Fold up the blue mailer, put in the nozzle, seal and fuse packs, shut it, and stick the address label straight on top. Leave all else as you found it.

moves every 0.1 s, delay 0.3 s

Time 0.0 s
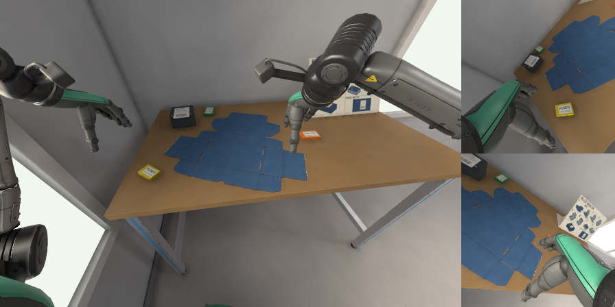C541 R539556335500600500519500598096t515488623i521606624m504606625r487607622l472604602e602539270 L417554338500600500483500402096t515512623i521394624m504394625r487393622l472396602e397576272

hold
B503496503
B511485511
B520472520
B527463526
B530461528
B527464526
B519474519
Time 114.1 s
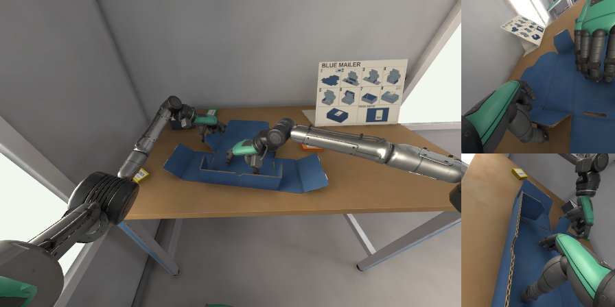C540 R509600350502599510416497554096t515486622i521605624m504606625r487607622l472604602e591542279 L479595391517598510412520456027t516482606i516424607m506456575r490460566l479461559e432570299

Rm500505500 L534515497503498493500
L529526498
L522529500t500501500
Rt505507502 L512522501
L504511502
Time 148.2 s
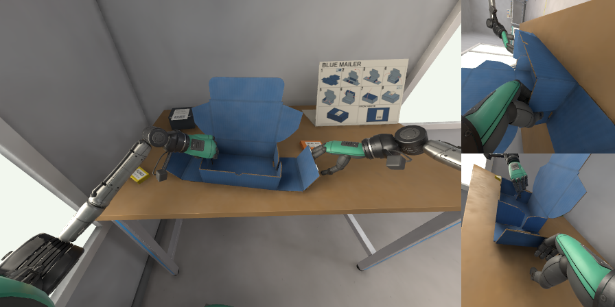C541 R573596342473596509427474563034t515525623i521573625m504574625r487576622l473578609e620548244 L478594360510578562401503513000t512459624i518446625m506455563r490457556l478458550e407586272

R483487505515493506500t500493501i501510501m500506500r500507500l500505500
R482485506514490506500i501511501
R480487507513488507500t500495500i501512500l500504500
R478491508512487508500t500500499i501509500m500501500r500500499
R475494509510487508500t500499500i501508500m500501500r500501500l500502500e482526518
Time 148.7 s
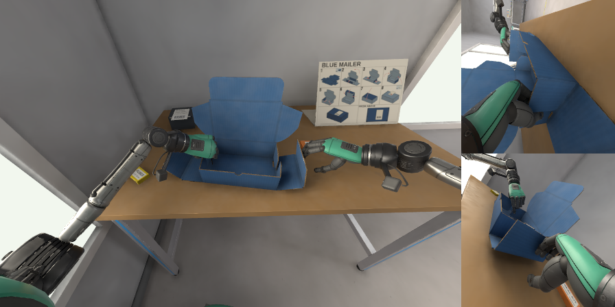C541 R565590344462585536429448547047t515515624i520576625m504579625r487579622l472581609e621553238 L478594360510577562401503513000t512459624i518446625m506455563r490457556l478458550e406586272

R473496510508487506500t500499500i501505500m500501500l500502500e480524521
R469497510505487503500
R466498511502488500500i501501500
R464502511500489497500i500499500
R467507510499490495500i500497500
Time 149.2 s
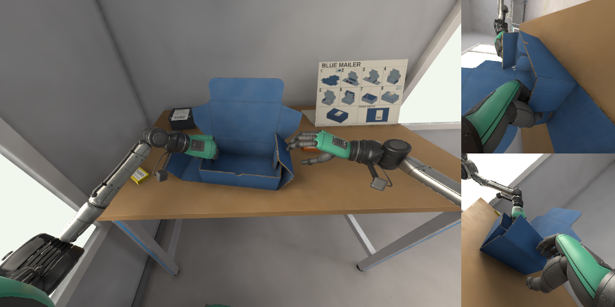C541 R553584348443571541429432519060t515511625i521588626m504583625r487584622l472586609e614564245 L478595360510578562401503513000t512459624i518446625m506455563r490457556l478458550e406586272

R479506507499494496500i500496500
R492504503i500496500
R499503502i500497500
Ri500497500
R499503502499500498500t500502500i500499500r500497500l500497500
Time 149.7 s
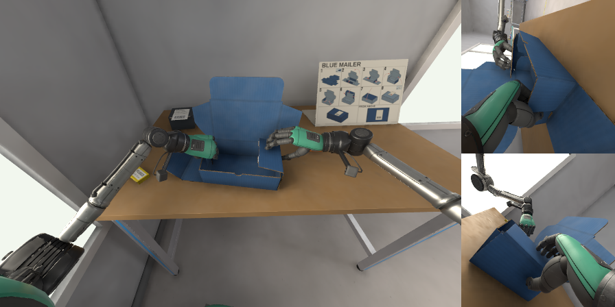C541 R538584352439573532425435505060t515510624i521587625m504584625r487584622l472586609e605565258 L478594360510578562401503513000t512459624i518446625m506455563r490457556l478458550e407586272

R496504503498499492500t501508500i500496500m500498500r500495500l500495500
R493506504497499485500
R494508504496500480500t500507499i500495500m500497499r500496500l500497500
R496509503495502479500t500507499l500498500
R497510502495504480500i500495500m500497499r500497500l500497500
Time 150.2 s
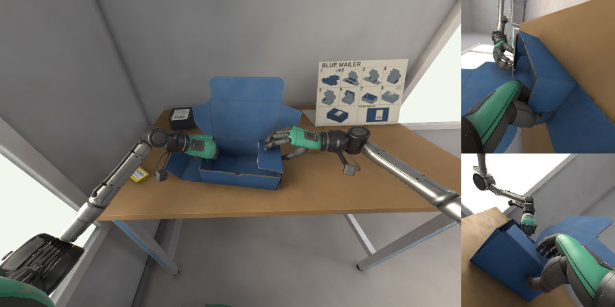C541 R537585352442575530422438505057t515512624i521585625m504583625r487582622l472583609e605564260 L478594360510578562401503513000t512459624i518446625m506455563r490457556l478458550e406586272

R498511501496504480500t500504500i499495500m500497500r500497500l500497500
R499512500496504480500t501504500r500497500l500497500
R500511501496504480500t501504500i500496500m500497500r500497500l500497500
R501510501496504481500t500504500m500497500r500497500l500497500
R502510501497504482500t500504500i500496500m500497500r500497500l500497500
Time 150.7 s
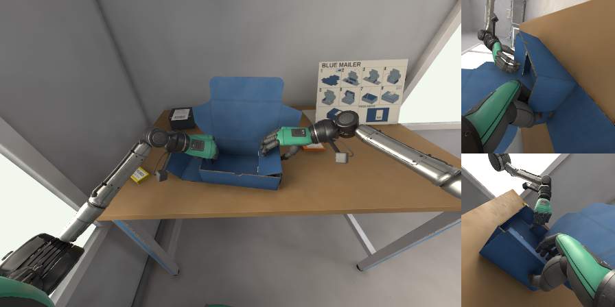C541 R536589352472593525406468512045t515519624i521580625m504579624r487577622l472579609e605555264 L478594360510578562401503513000t512459624i518446625m506455563r490457556l478458550e407586272

R500501502500500500500
hold
Rt500503499i500496500m500497500r500499500l500498500
Rm500497500r500499500l500498500
Ri500495500l500498500
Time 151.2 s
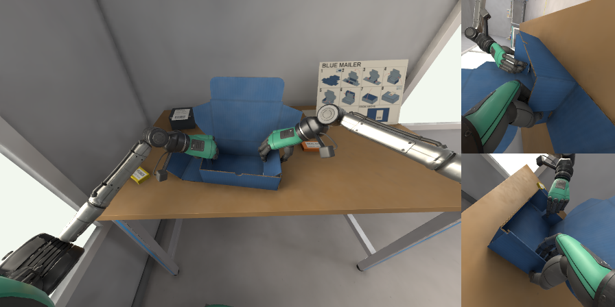C541 R537592352497598522402493518037t515524624i520577625m504576625r487573622l472574609e604548268 L478594360510577562401503513000t512459624i518446625m506455563r490457556l478458550e407586272

Rt500502500m500497500r500499500
Rt500503500r500499500l500499500
Rt500504500m500497500r500499500
R500501502499501496500i500495499r500499500l500498500
R497501502498503490500t500504499i500494499m500496499r500498500
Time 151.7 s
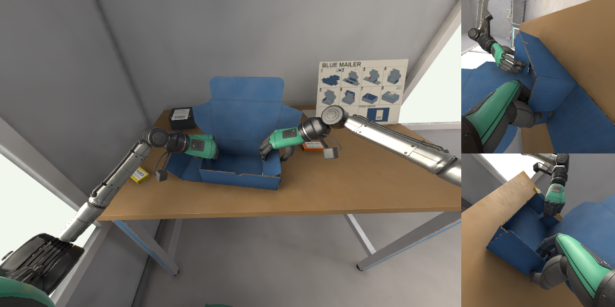C541 R537592352492597522402488517035t516525624i521576625m504574625r487571622l472572609e604550267 L478594360510578562401503513000t512459624i518446625m506455563r490457556l478458550e407586272

R496501502498503490500t500504499
R498501502t500505499
Rt500508498r500498500
Rt501510498
Rt501511498i500495500m500497500
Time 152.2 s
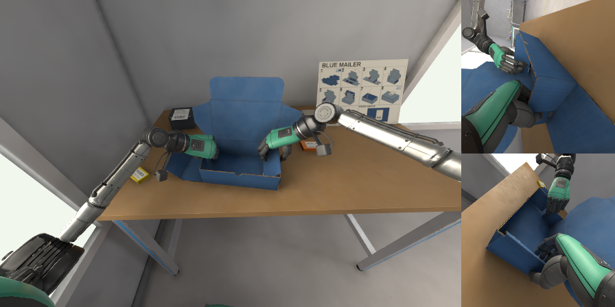C541 R536592352503598520402499520034t515524624i521573625m504572625r488569622l472570609e602547269 L478594360510578562401503513000t512459624i518446625m506455563r490457556l478458550e407586272

R500501501500500499500t501511498r500498499l501499500 L500509501
Rt501512497i500494499m500496499 L500506502
Rt501514497i500492499m500495499l500498500 L500503502
Rt501516496m500494499 L500500502t504485495
Rt501517496i499492499 L500499501
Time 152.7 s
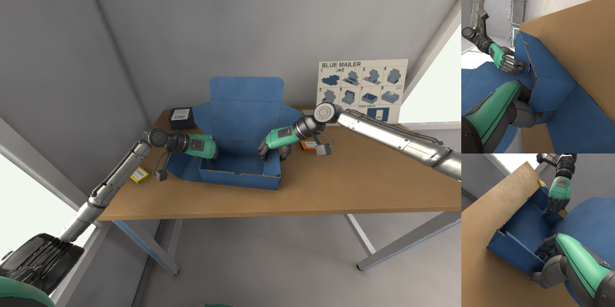C541 R536592352503598521402499520032t515525624i521573625m504572625r487568622l472570609e602547270 L478594360510578562401503513000t512459624i518446625m506455563r490457556l478458550e407586272

Rt501518495i499491498m500494499l500499500
Rt502519495i499490498
Rt502520494m500493498
Rt502521494i500490498r500498500
R500501500503500500500t503522493i500489498m500493498
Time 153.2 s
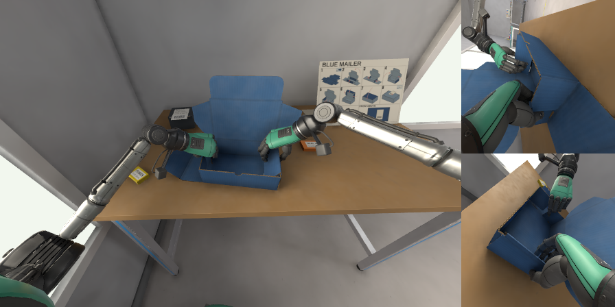C541 R536592351504598521402499520030t515527624i521572625m504571625r487567621l472568609e602546269 L478593360510578561401502513000t513460624i518447625m506455563r490457556l478458550e407585272

R500502499508500499500t503523493
R501503499512500498500t503523492i500488497m501492498r500497499 L500501500
R502504498513500498500t503524492i499487497
R502504498513500498500
R502505498512500498500t503524491i499486496m500492497
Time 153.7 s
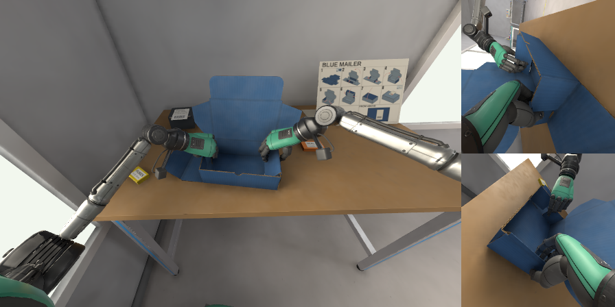C541 R537592352504596528402499520027t515528624i521571626m504570625r487566621l472568609e603547268 L478593360510578561401502513000t513460624i518447625m506455563r490457556l478458550e407585272

R502505499509500498500t504526490i499483495m500490496l500498500
R502504500505500499500
Rt505527490i499481495m500489497r500498500
Lt502484494
Rt505528488i500480494m500489496
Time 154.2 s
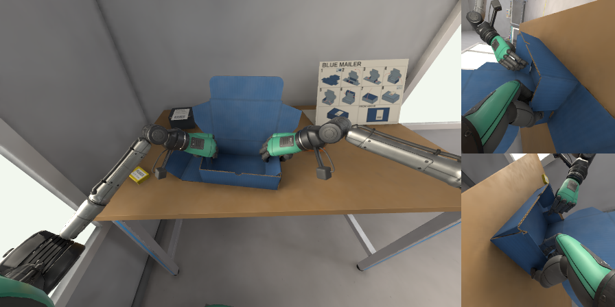C541 R537593351507589546402498519024t515531623i521571625m504569625r487565621l472567609e609548262 L478593360510578561401502513000t513460624i518447625m506455563r490457556l478458550e407585272

R502503501502499502500t505529488r501497500
R502504500507497505500
R502504500510495507500t505527489
R502504499511494508500t505526490i498482495m501491497r500496499
R502505500511494508500t505524491e507511485
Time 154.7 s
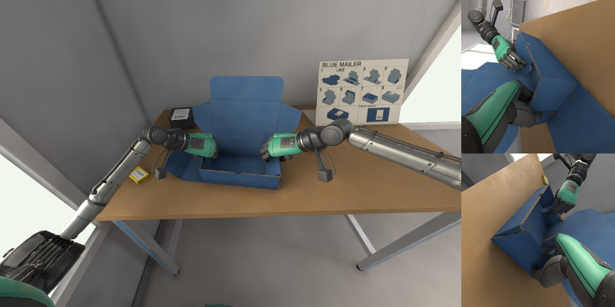C541 R538593351505587548402496517022t515532623i522570625m504568625r488564621l472566609e610548261 L478593360510579561401502513000t512459624i518447625m506455563r490457556l478458550e407585272

R502507500511494507500e506511486
R501508500511495505500t504522492
R501509500510495505500
R500509500507496504500t504521493i500483495
Rt505520493
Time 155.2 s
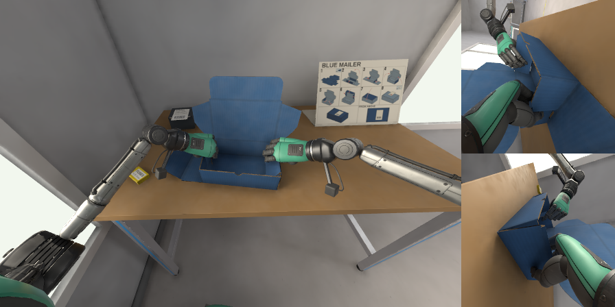C541 R538593351489576564402481505020t515533622i520570625m504567625r488563621l472566609e614553254 L478593360510578561401502513000t512460624i518447625m506455563r490457556l478458550e407585273

L500501501
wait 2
R499509501
R498511501
R498514501t505518494r500496498
R498515501t503520493i500484496m500493498r500497499
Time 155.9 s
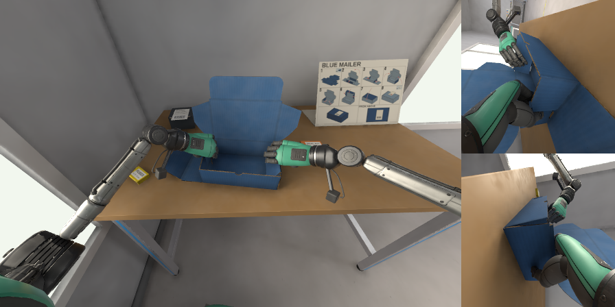C541 R538593351484570570403478500019t515534622i520570625m504567625r487563622l472566609e614557250 L478593360510578561401502513000t512460624i518447625m506455563r490457556l478458550e407585273

R498516501
R498516501
R498517501498500498500
R497517501497502496500
R497518501497503495500
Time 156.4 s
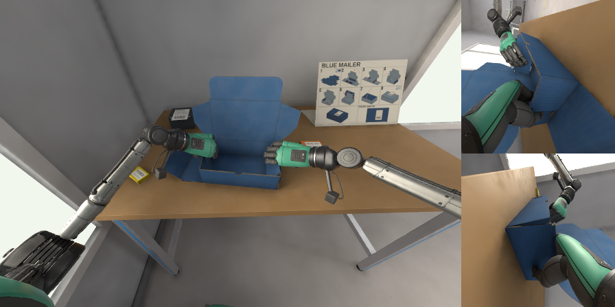C540 R538594352484569571403477500019t513535622i520570625m504567625r487564622l472566609e614558250 L478593360510578561401502513000t512460624i518447625m506455563r490457556l478458550e407585273

R497518501497504494500
R497518501497504494500
R497518502496504494500
R497518502496504494500
R497518502496504493500
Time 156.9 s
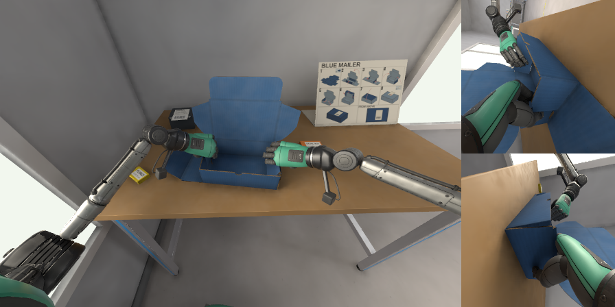C540 R538594352492570571402483506018t512535622i520569625m504567625r487563622l472566609e615555252 L478593360510578561401502513000t512460624i518447625m506455563r490457556l478458550e407585273

R498519502496504493500
R498519502496505493500
R498518502496505493500
R499518503496505494500
R499518503496504495500
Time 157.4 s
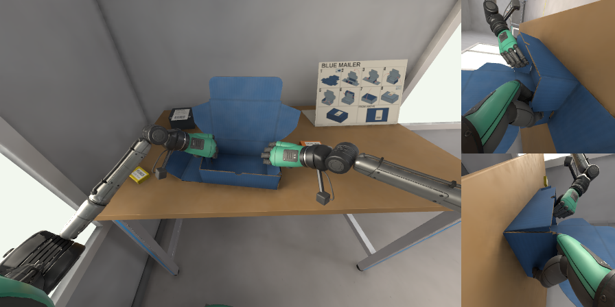C540 R538594352502571570401490513018t511534622i520567625m504565625r487562621l472566609e614553254 L478593360510578561401502513000t512460624i518446625m506455563r490457556l478458550e407585273

hold
hold
R501517503496500499500
R502514503492500499500t508531486i500484495m501494497
R503510503488499500500t508533485i500483494m501493497 Lt501484494i501515494
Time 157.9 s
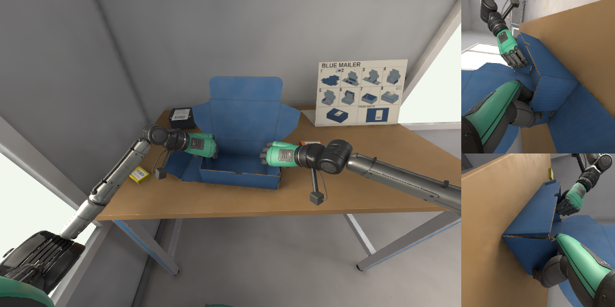C540 R537595352512572569402497520018t510532623i520566624m504564624r487561621l472566609e613554256 L478593360510578561401502513000t512460624i518447625m506455563r490457556l478458550e407585273

R503507503486499501500t509535484i500481494m501491497r501496499l500498500
R503504502485499501500
R503501502485499501500
R503499501487499502500
R502500501491499501500
